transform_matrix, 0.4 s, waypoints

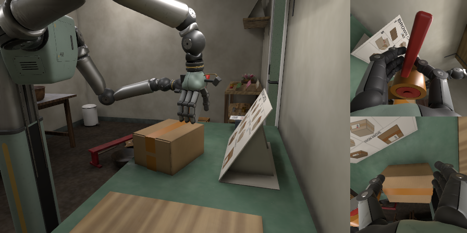R 643 -239 229, 6 8 -100, -65 -75 -10, 110, tips 0 -65 145, 23 62 146, 0 63 146, -23 63 147. L 715 103 266, 75 -66 -1, -31 -37 87, 16, tips 0 18 144, 23 -13 145, 0 -17 146, -23 -20 148. Base. Camera 520 -1016 427, 5 96 -26, 100 -6 -3
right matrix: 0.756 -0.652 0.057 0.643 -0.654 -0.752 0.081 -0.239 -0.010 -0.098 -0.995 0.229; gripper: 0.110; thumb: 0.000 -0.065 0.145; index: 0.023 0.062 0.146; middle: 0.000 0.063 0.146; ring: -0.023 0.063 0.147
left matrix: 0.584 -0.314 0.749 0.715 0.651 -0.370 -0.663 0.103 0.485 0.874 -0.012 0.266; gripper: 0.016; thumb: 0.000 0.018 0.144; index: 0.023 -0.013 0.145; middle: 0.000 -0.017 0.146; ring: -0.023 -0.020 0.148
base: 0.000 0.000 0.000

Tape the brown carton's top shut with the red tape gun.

right index: 0.023 0.063 0.146; middle: 0.000 0.064 0.147
left matrix: 0.635 -0.209 0.743 0.713 0.705 -0.237 -0.669 0.098 0.316 0.949 -0.004 0.271; gripper: 0.002; thumb: 0.000 -0.007 0.133; index: 0.023 -0.003 0.142; middle: 0.000 -0.002 0.141; ring: -0.023 0.002 0.139
